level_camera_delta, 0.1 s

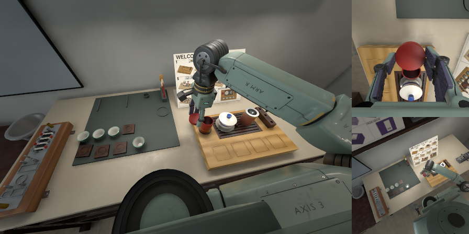R 87 378 315, -1 100 0, -20 0 98, 58. Base. Head -11 50. Camera 530, 0 77 64, 100 0 0

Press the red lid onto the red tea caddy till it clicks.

R547500511500500499489 B500500500
